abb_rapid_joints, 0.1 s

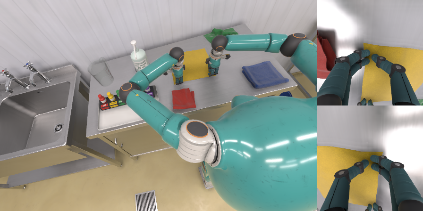R joints 83 31 -66 88 72 -90 -108, 497 -17 918, 15 1 -99, -99 1 -15, 4, tips 0 -12 145, 12 8 146, -12 10 146. L joints 78 57 -69 101 -102 82 61, 498 188 917, 15 0 -99, 99 0 15, 3, tips 0 12 146, 12 -8 145, -12 -8 145. Torso joints 483. Base. Camera -114 290 1665, 53 6 -85, -18 -97 -18
T_ROB_R: MoveAbsJ [83.0,30.8,-66.1,87.9,71.5,-89.8,-107.8], vmax, fine, tool0;
T_ROB_R: g_MoveTo 3.8;
T_ROB_R: Set_thumb [0.0,-11.9,145.5];
T_ROB_R: Set_index [11.5,8.5,145.8];
T_ROB_R: Set_middle [-11.5,9.5,145.9];
T_ROB_L: MoveAbsJ [78.2,57.2,-68.5,100.9,-102.1,82.1,60.7], vmax, fine, tool0;
T_ROB_L: g_MoveTo 3.0;
T_ROB_L: Set_thumb [0.0,11.9,145.7];
T_ROB_L: Set_index [11.5,-8.3,145.4];
T_ROB_L: Set_middle [-11.5,-8.3,145.3];
Set_torso [483.4];
Set_base [0.0,0.0,0.0];

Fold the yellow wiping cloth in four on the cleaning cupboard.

T_ROB_R: MoveAbsJ [82.0,32.5,-66.1,92.6,71.5,-90.7,-105.1], vmax, fine, tool0;
T_ROB_R: g_MoveTo 12.4;
T_ROB_R: Set_thumb [0.0,-11.8,145.8];
T_ROB_R: Set_index [11.5,18.4,149.3];
T_ROB_R: Set_middle [-11.5,16.8,148.7];
T_ROB_L: MoveAbsJ [77.7,58.0,-68.4,104.4,-102.1,82.6,63.4], vmax, fine, tool0;
T_ROB_L: g_MoveTo 9.0;
T_ROB_L: Set_thumb [0.0,12.4,145.0];
T_ROB_L: Set_index [11.5,-14.8,147.9];
T_ROB_L: Set_middle [-11.5,-14.7,147.8];
Set_torso [482.6];
Set_base [0.0,-0.1,0.0];
